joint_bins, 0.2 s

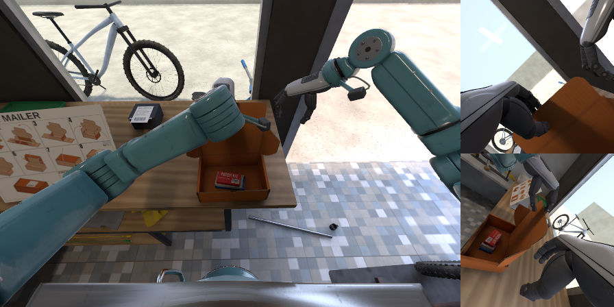R joints 68 39 -47 89 84 -80 -26, 537 -181 256, 0 0 -100, 42 91 0, 57, tips 15 11 125, 21 83 125, 4 83 126. L joints 61 9 -61 113 -4 -103 61, 529 13 292, 45 2 -89, -89 -4 -45, 22, tips 15 -28 124, 21 -66 125, 4 -65 125. Torso joints 346. Base. Head 0 52. Camera 130 0 595, 62 0 -79, 0 -100 0

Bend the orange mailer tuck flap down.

128 128 128 128 128 128 128 151 128 128 128 128 128 128 128 128 128 128 128 128 128 128 128 128 37 128 125 128 128 131 128 128 131 128 128 128 128 128 128 128
